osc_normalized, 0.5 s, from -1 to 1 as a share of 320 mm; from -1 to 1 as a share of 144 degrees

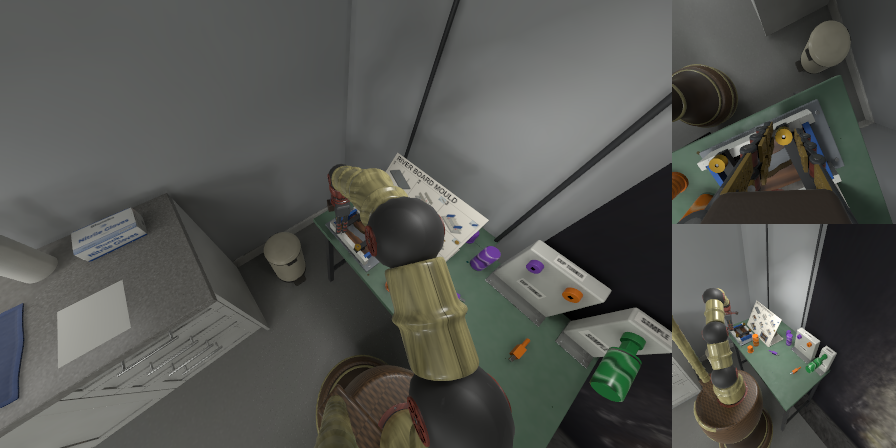R 418 578 88, 0 0 -100, 55 83 0, 34. Base. Camera 29 247 874, 41 37 -84, 67 -74 0

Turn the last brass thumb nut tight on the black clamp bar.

[0.000, -0.001, 0.000, 0.000, 0.002, 0.440, 0.49, 0.000, 0.000, 0.000]
